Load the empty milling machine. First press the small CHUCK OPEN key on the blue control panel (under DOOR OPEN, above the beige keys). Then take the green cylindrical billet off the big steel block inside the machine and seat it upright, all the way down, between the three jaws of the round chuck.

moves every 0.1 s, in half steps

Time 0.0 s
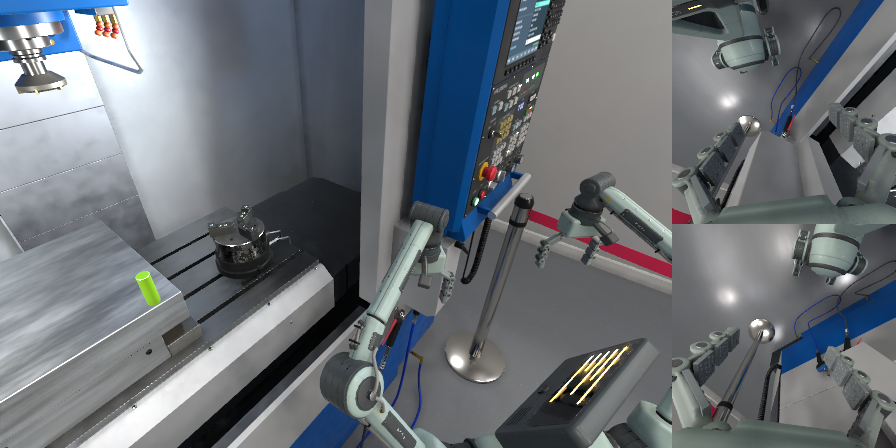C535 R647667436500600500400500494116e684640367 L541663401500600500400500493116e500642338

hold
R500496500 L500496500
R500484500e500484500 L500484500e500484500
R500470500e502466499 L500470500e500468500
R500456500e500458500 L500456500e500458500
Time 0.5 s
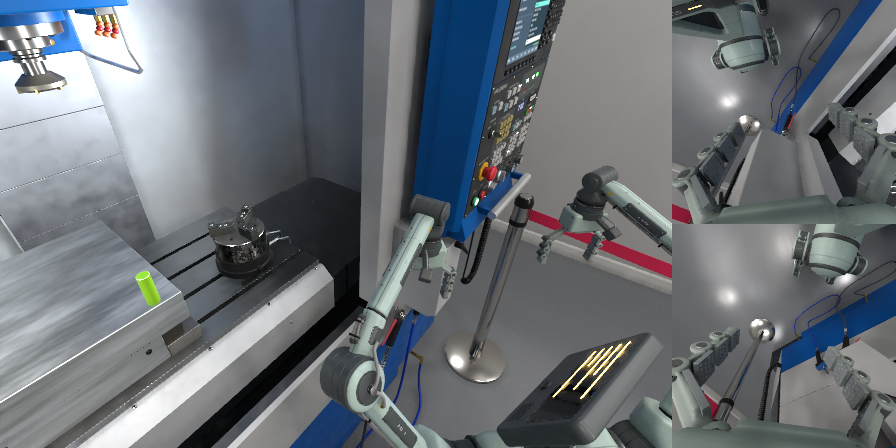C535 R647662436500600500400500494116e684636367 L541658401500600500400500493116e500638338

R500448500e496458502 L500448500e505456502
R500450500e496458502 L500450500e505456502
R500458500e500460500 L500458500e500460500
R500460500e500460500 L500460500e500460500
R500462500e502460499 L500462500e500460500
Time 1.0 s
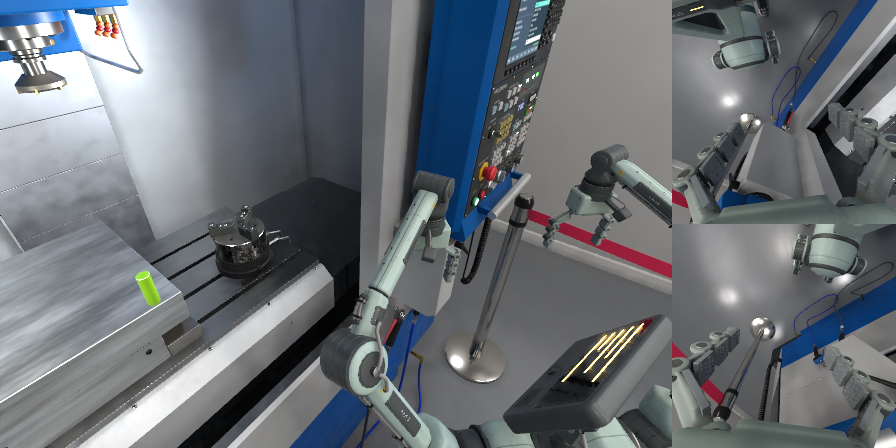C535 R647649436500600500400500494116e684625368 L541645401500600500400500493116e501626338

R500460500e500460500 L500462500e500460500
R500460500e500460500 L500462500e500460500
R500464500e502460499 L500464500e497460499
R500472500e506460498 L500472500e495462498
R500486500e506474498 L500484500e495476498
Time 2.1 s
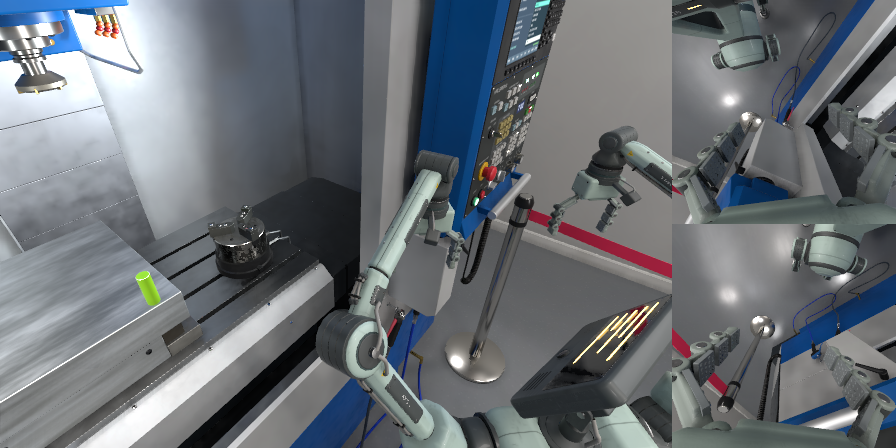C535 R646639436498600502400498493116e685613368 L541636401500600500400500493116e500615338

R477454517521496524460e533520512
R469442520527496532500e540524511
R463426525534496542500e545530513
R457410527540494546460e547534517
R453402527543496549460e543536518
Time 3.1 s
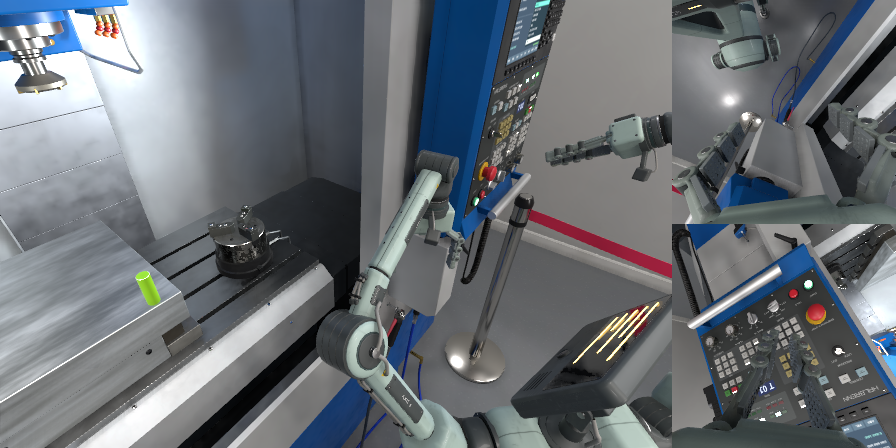C535 R625591448433549556428441464010e703627375 L541636401500600500400500493116e500615338

R463402514535498541500
R470418511530498535500e509506500
R477440508522500525500
R483460505516500517500
R489480505509498511500
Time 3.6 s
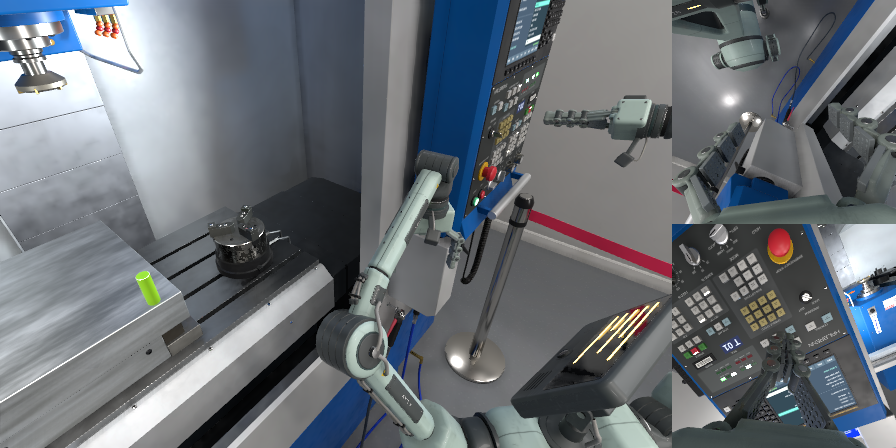C535 R617571451423514562446434447000e704628376 L541636401500600500400500493116e500615338

R497492503504500505500
hold
hold
hold
hold
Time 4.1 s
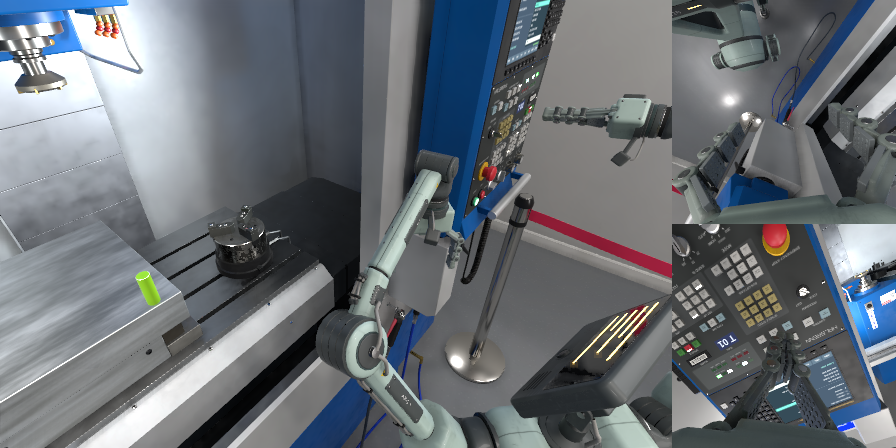C535 R617570451423511563447434446000e704629376 L541636401500600500400500493116e500615338

hold
hold
R483502512
R467502523
R450504535
R444504537
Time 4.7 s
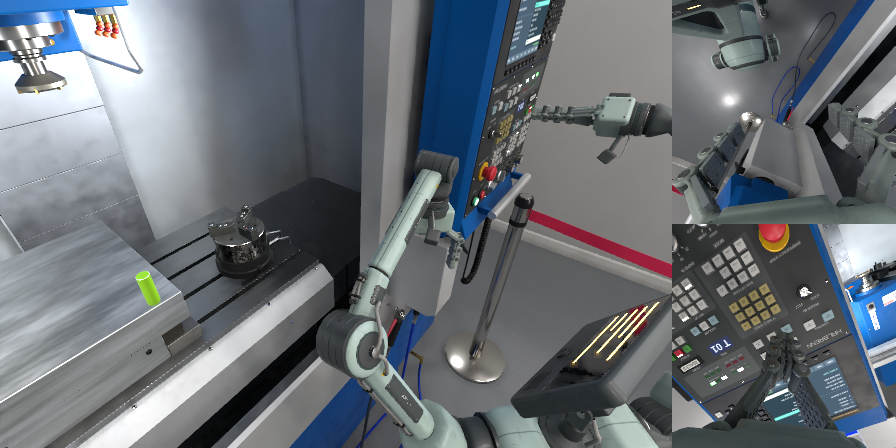C535 R610570456423511563447434446000e699627379 L541636401500600500400500493116e500615338

R452504534
R467502525
R479500518
R487500510
R490500507
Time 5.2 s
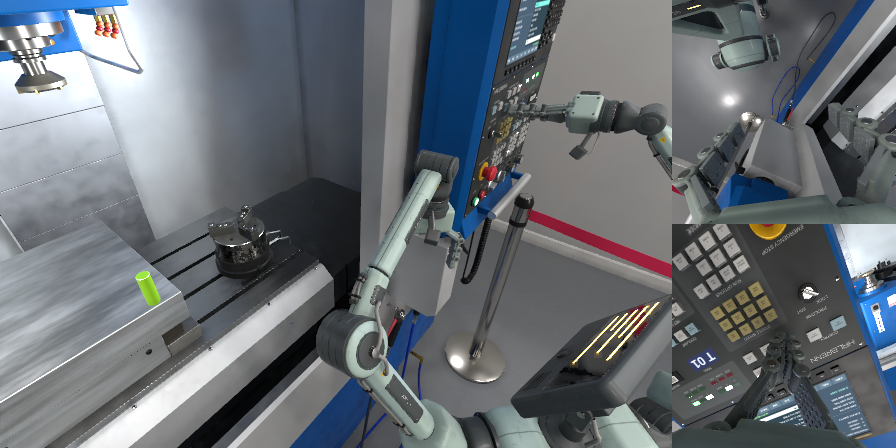C535 R601571462423511563447434446000e692625384 L541636401500600500400500493116e500615338

R493500505
R496500506
R496500506
R495500504
R493500505
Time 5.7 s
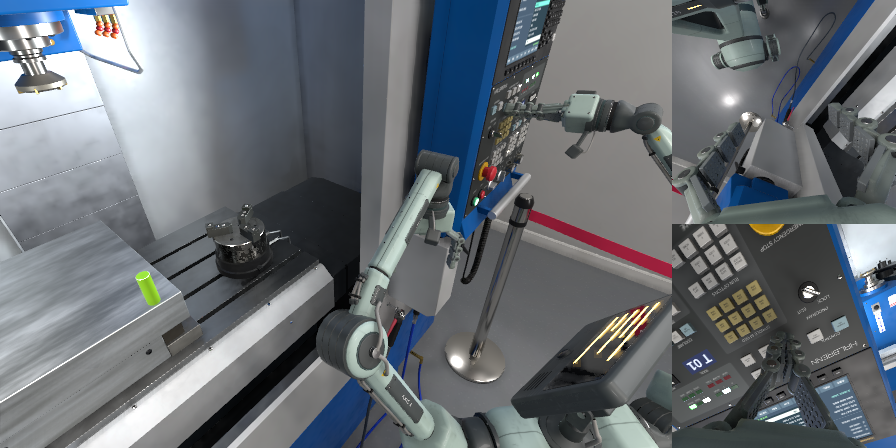C535 R600571464423511563447434446000e691625385 L541636401500600500400500493116e500615338

hold
hold
hold
R514504487 L486500504505492496469
R538510466e544510472 L472500506509482492500
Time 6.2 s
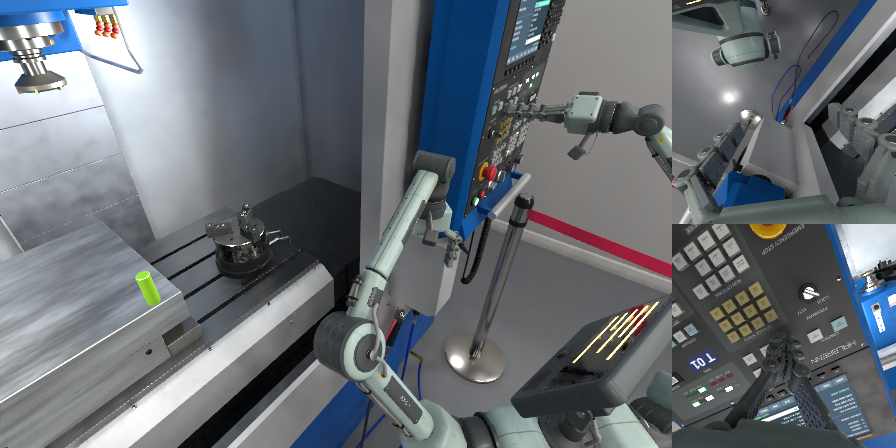C535 R603571462423511563447434446000e692625384 L539636402502600503401502489116e499615337

R558520448e568522460 L459498505514470487500
R570530439e578534459 L448496505518460486500
R562538447e574538464 L434494509522452481500
R547542458e559538470 L424496511525446476500
R530536469e542530477 L418496512526442475500
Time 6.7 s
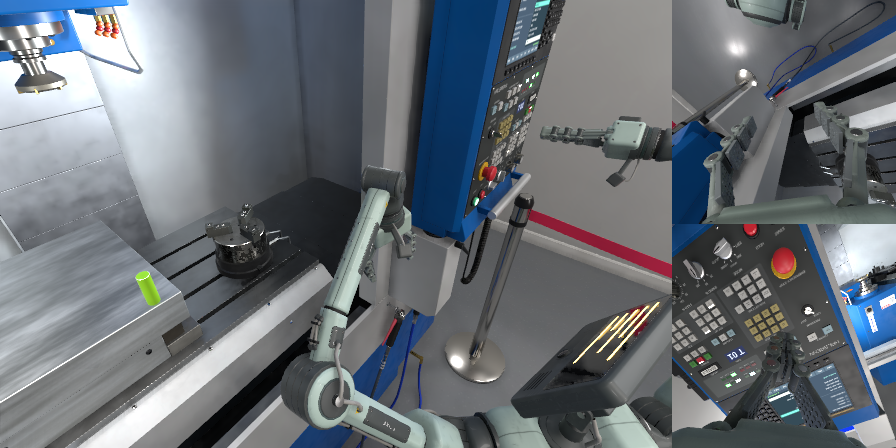C535 R618581448423510563447434446000e712634374 L522635404514595526417526450085e487624325

R522526480 L417494510526442475500
R513514490 L421494508524442474500
L419496509523442473500
L418496507523442473500
L419496505523442473500
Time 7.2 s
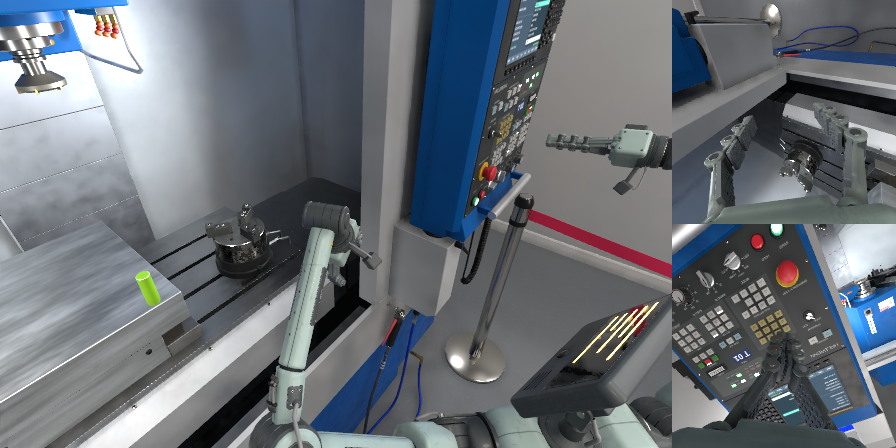C535 R620583446423511563447434446000e715637372 L499633406515581556465557426085e476640313

L421496504523442473500
L419496505521442473500
L418498503520442472500
L419498500522442471500
L419498498522442471500
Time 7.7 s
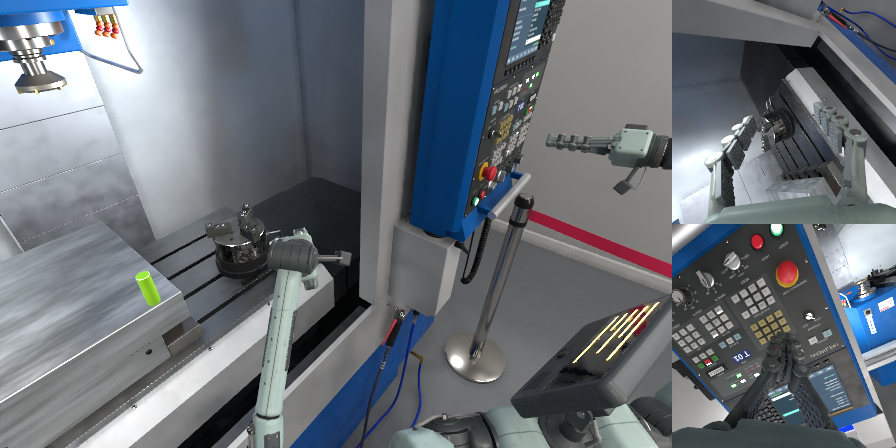C535 R620583446423511563447434446000e715637372 L477633407499564577524574438085e469656306

L419498498522442471500
L418500497522444471500
L417500495524444470500
L419502494524442470500e504520474
L418502492524442470500e511508469
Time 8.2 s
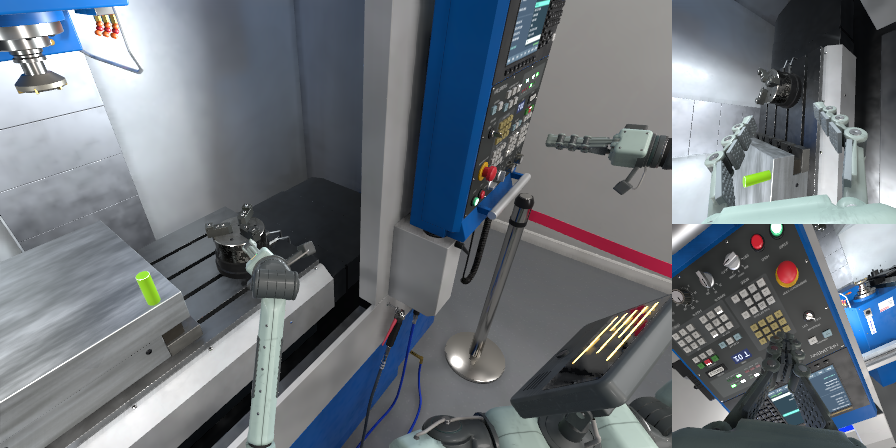C535 R620583446423511563447434446000e715637372 L454633406473550582570569481085e467666301

L417502490527444471500
L416504488529444472500
L416504487529444472500
L417504486530444474500
L417506486531444476500
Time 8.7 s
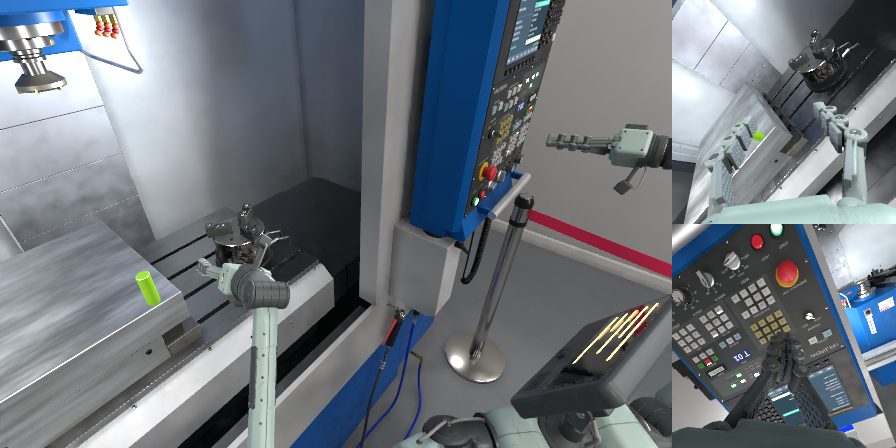C535 R620583446423511563447434446000e715637372 L431634403443539573581545539085e470667295

L417508484533444477500
L414508483536442478500
L416508482535444480500
L425510483530452485500
L437508486528458488500
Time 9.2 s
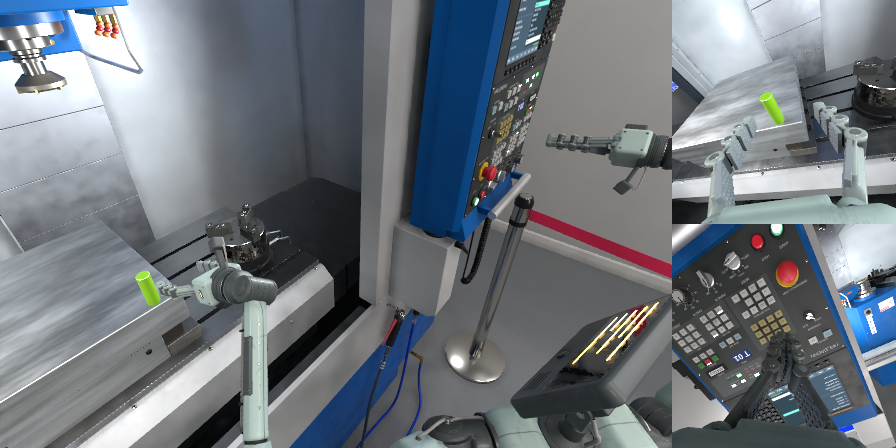C535 R620583446423511563447434446000e715637372 L409636399420532550555511583085e469664298

L454506489520468491500
L470504491514478496500e491504519
L484502494508488499500
L493500499
L497500499500498500500
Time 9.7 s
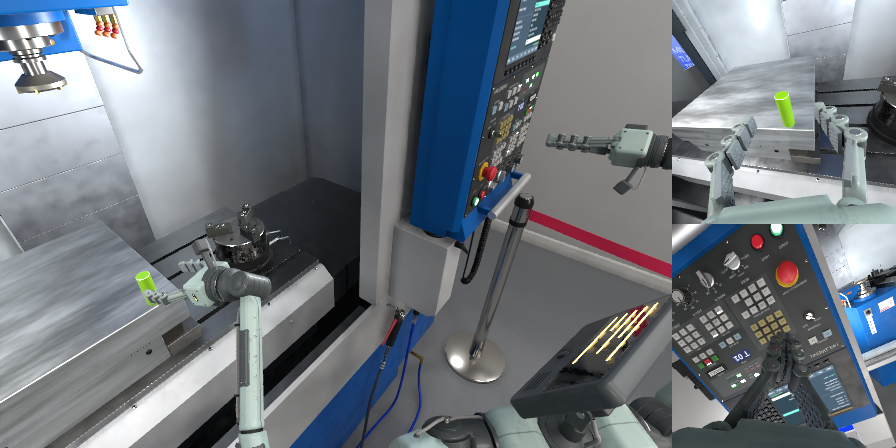C535 R620583446423511563447434446000e715637372 L403637397414531541543500590085e467665302

hold
L500500500
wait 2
L483508507500500500487
L463518516500498500500
L445526524
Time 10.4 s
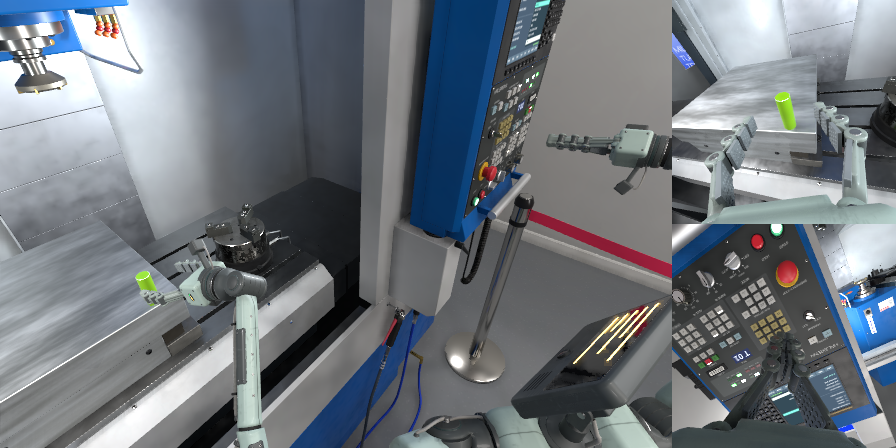C535 R620583446423511563447434446000e715637372 L399639399414531540542501591085e466665304

L438528527
L442524527
L451520523
L464512518
L476506510
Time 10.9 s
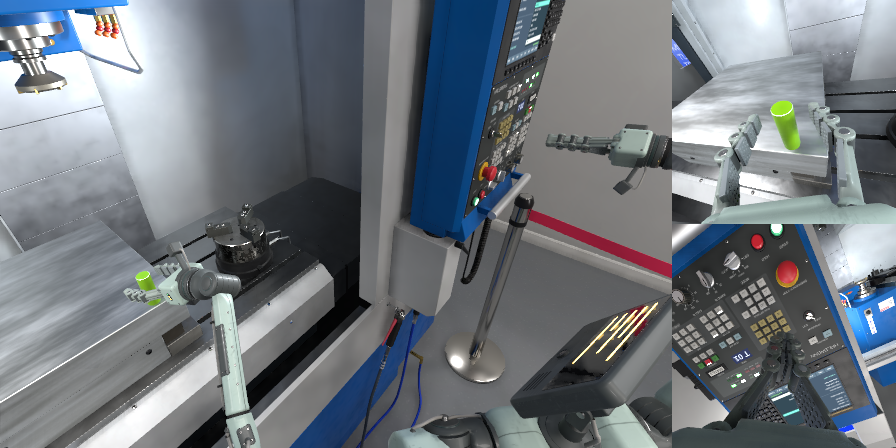C535 R620583446423511563447434446000e715637372 L385645405414532540542501591072e463669312

L489502505
hold
L500500500502498499500
hold
L500500500500500500500
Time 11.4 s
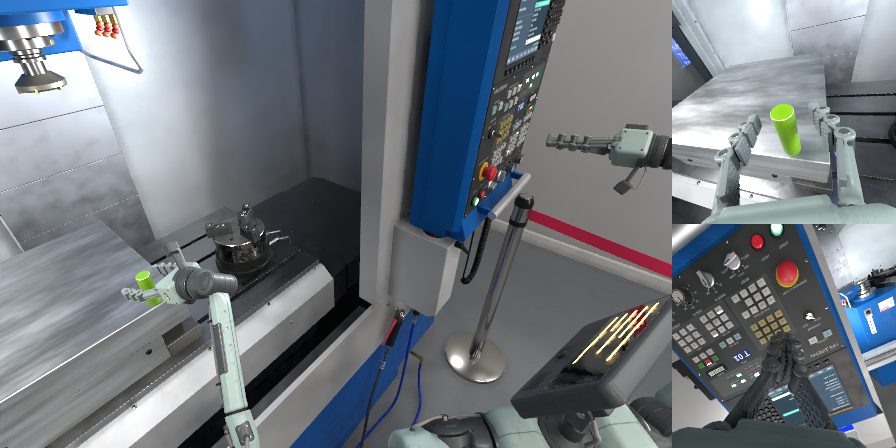C535 R620583446423511563447434446000e715637372 L383646406414531539541500591072e462669313

L500500500500500500460
L500500500500500500460
L500502500500500500460
hold
hold
L500498500500500500460
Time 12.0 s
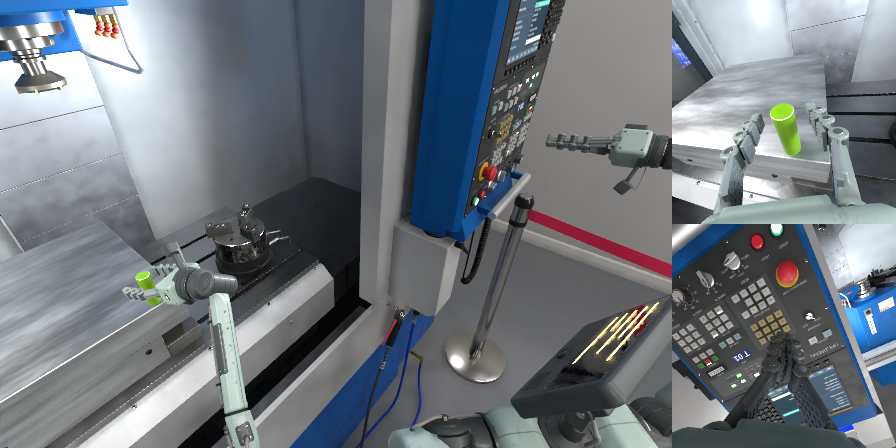C535 R620583446423511563447434446000e715637372 L383646406414531539541500591058e463669313

L500498500500500500460
L500500500500500500460
L500502500500500500468
hold
hold
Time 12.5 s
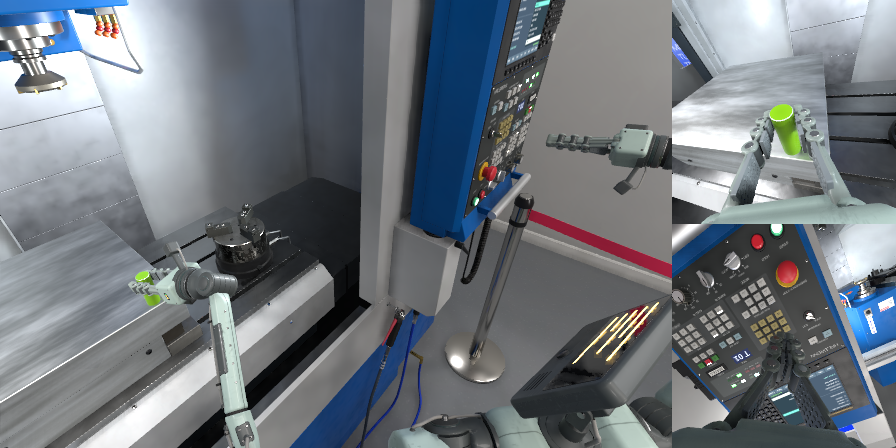C535 R620583446423511563447434446000e715637372 L383645406414531540542500591028e463669313

hold
L501498502
L502488506500502500500
L505476515
L513470534500504500500
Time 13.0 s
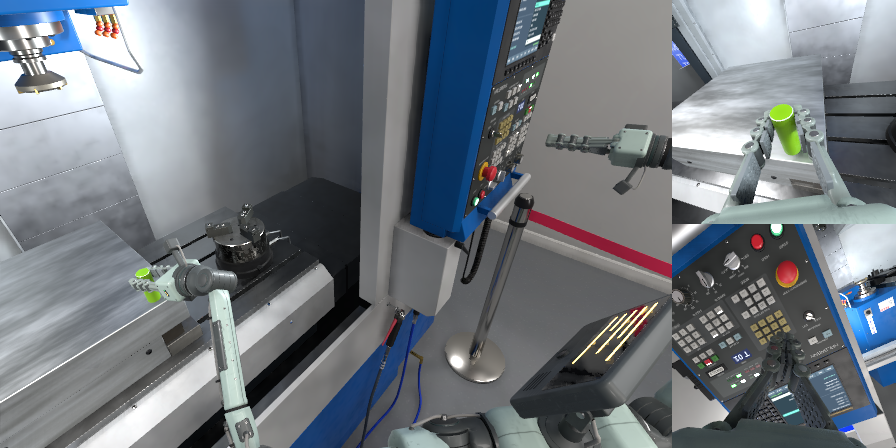C535 R620583446423511563447434446000e715637372 L384643408414531540542500591027e462669315

L519472553498508501500
L523476573501512502500
L529482588503514501500
L533488595501516502500
L534492594501516502500
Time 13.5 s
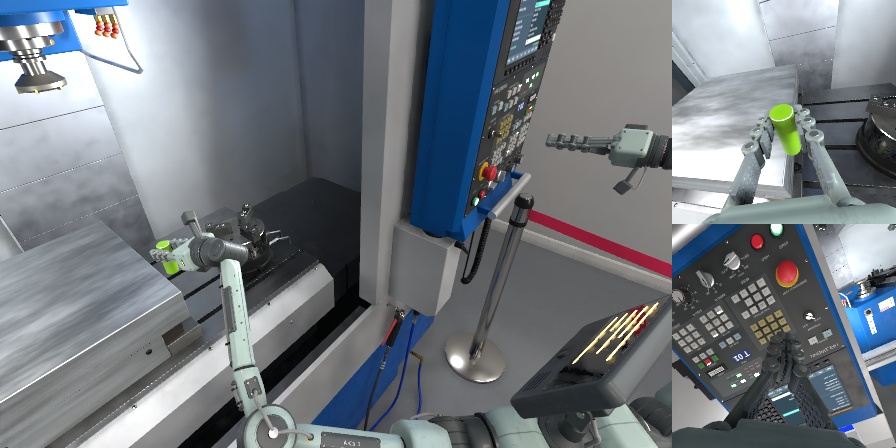C535 R620583446423511563447434446000e715637372 L390638428419532548551500586027e465655326

L534496592501516502500
L532498593503516501500
L532500593503516501500
L532502593501514502500
L534502592501514502500
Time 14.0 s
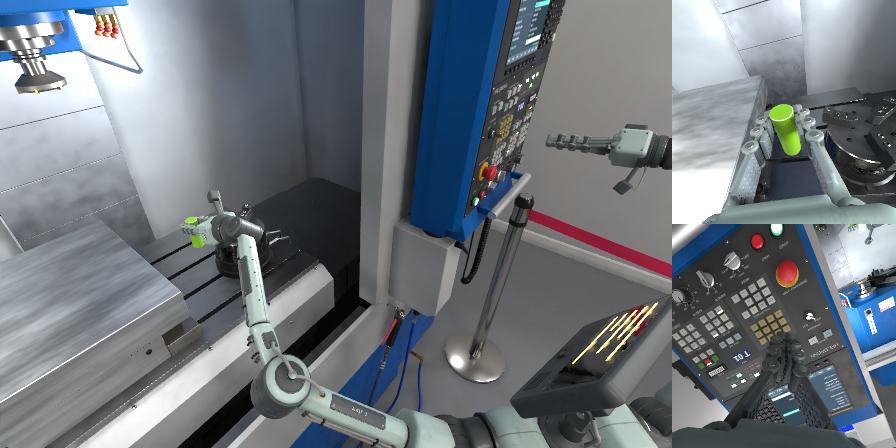C535 R620583446423511563447434446000e715637372 L399639455426532559562500578027e471645342

L534502592501516502500
L531502591503516501500
L531504591503514501500
L531504591501514502500
L532504589501514502500
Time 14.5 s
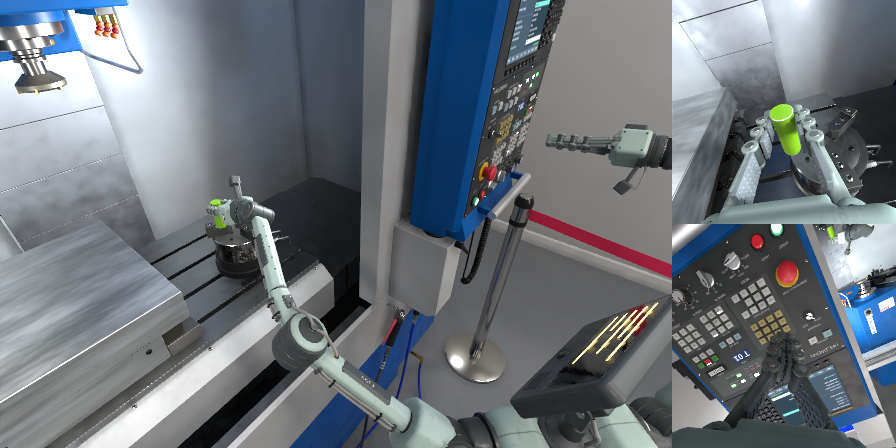C535 R620583446423511563447434446000e715637372 L408641481434532568572501569027e478643362

L528506579503512501500
L522506565503510501500
L515504546501508502500
L510502528501506502500
L504502514
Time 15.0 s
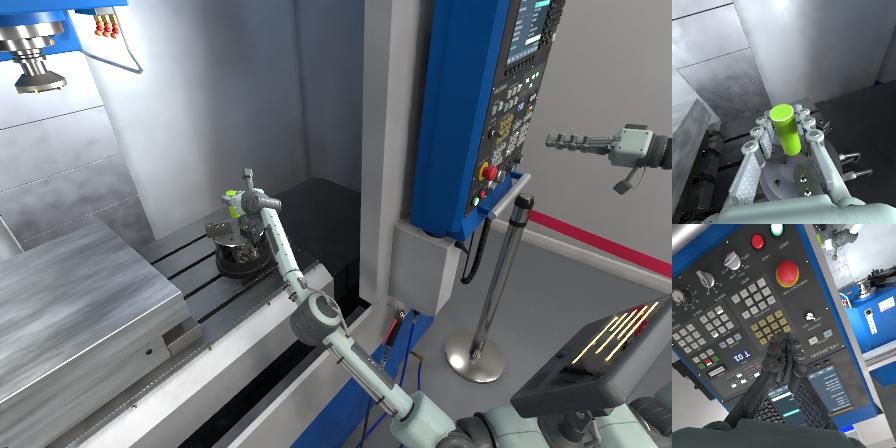C535 R620583446423511563447434446000e715637372 L413644497441532574578500563027e484647377

L502500506
hold
hold
hold
hold
hold
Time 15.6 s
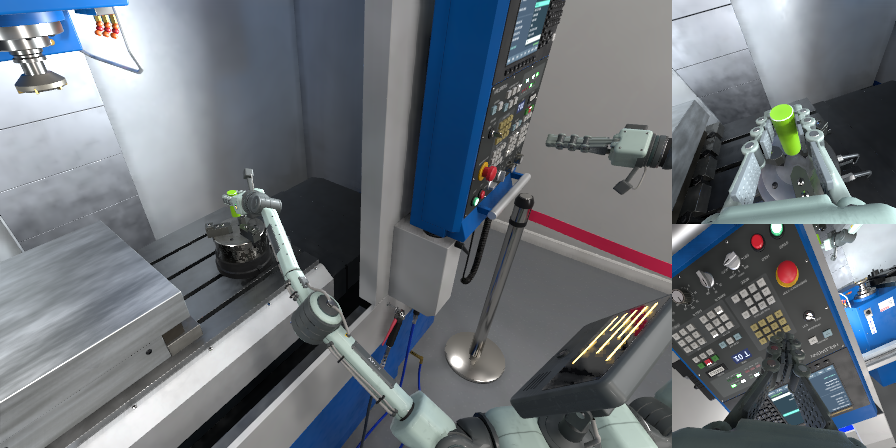C535 R620583446423511563447434446000e715637372 L414644498441531574578500562027e484647377

L498512496
L495528493502500499500
L495534493
L498534496
L502532499e487510490
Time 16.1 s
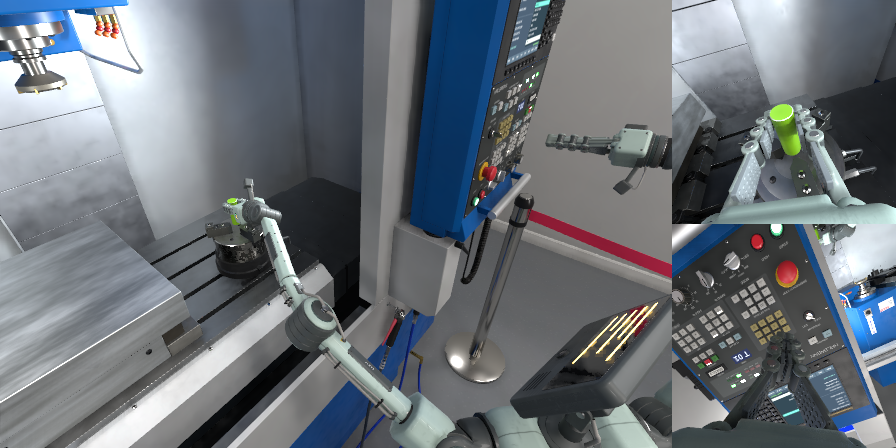C535 R620583446423511563447434446000e715637372 L413652497441531575578500562027e481647374

L500530500
L498528501
L500522500
L502516499
L502512499
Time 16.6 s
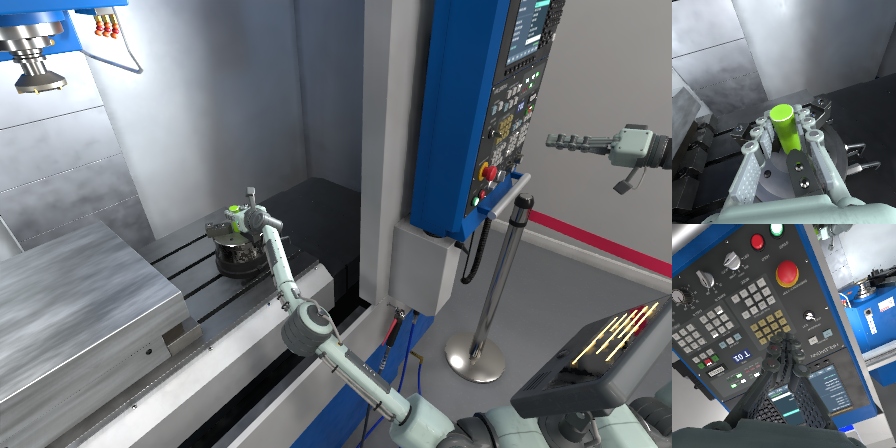C535 R620583446423511563447434446000e715637372 L413658497441530575578500562027e479649372

hold
hold
hold
L500500500500500500500
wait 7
L500500500500500500532
hold
hold
hold
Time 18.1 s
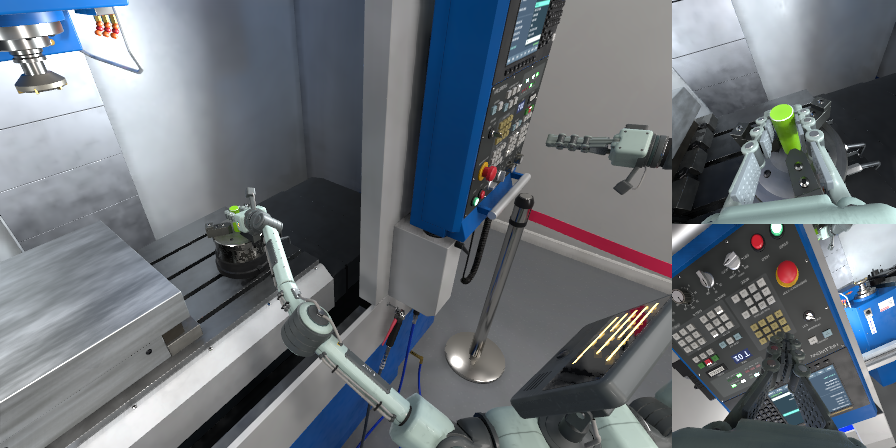C535 R620583446423511563447434446000e715637372 L413658497441530575578500562030e479649372

hold
hold
hold
hold
L503498497
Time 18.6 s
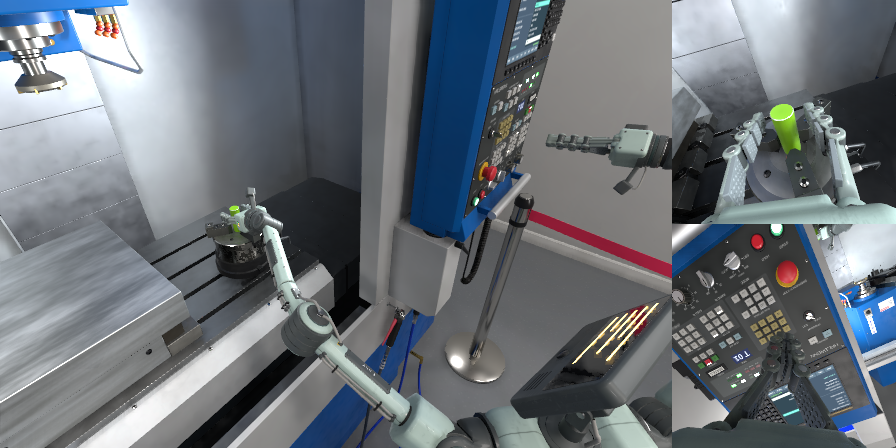C535 R620583446423511563447434446000e715637372 L413658497441530575578500562059e479649372

L516492478
L532484458499500498500
L545472439
L555464430
L556458428
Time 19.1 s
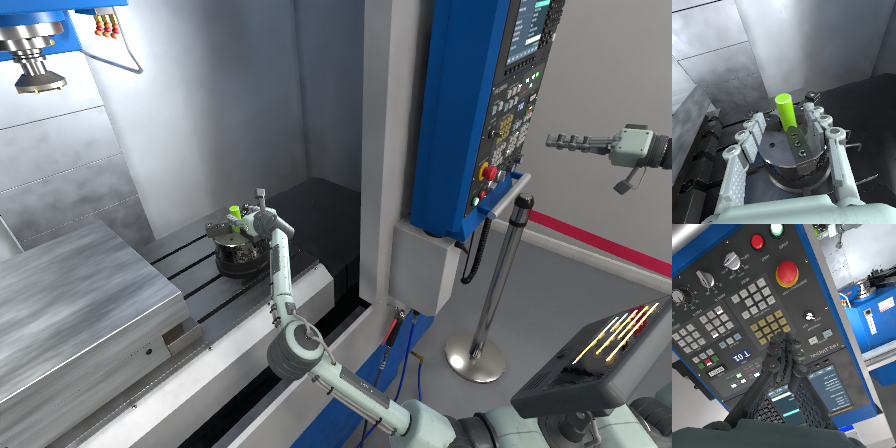C535 R620583446423511563447434446000e715637372 L424651482441530575578499562059e475643356

L553456431
L548460440
L539468450e492500456
L530476463
L519484474
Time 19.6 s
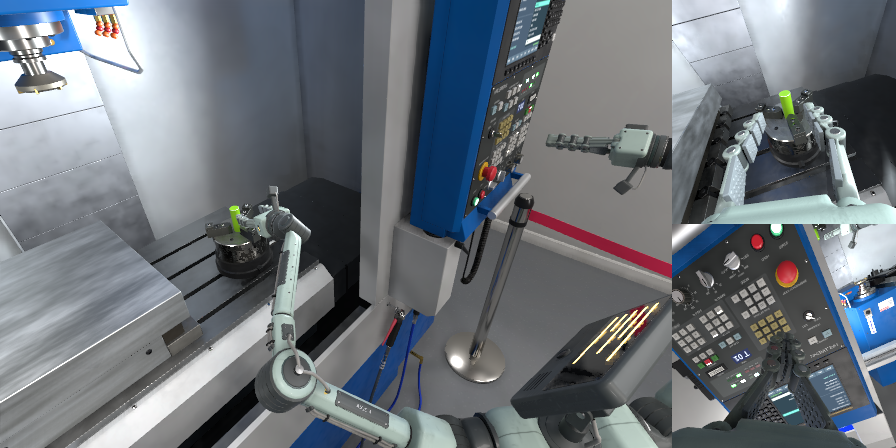C535 R620583446423511563447434446000e715637372 L435642468441530575578499562059e473642340

L510490487
hold
hold
hold
hold
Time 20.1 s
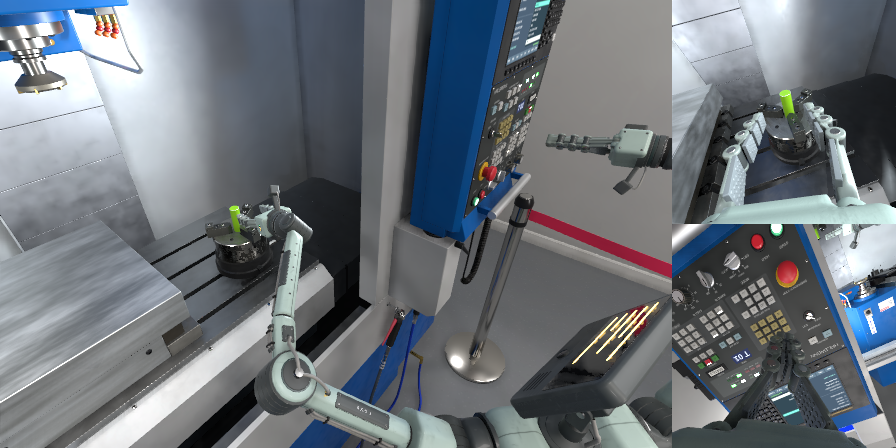C535 R620583446423511563447434446000e715637372 L436641467441531575578499562059e473641339

hold
hold
hold
hold
hold
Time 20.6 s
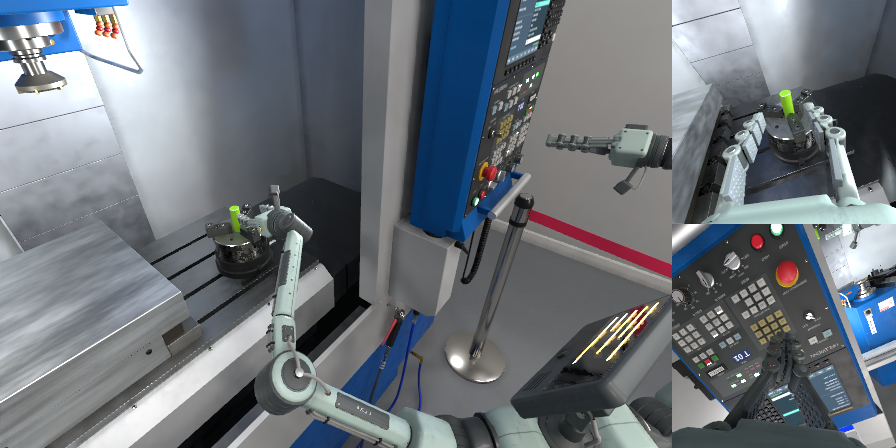C535 R620583446423511563447434446000e715637372 L436641467441531575578499562059e473641339

done
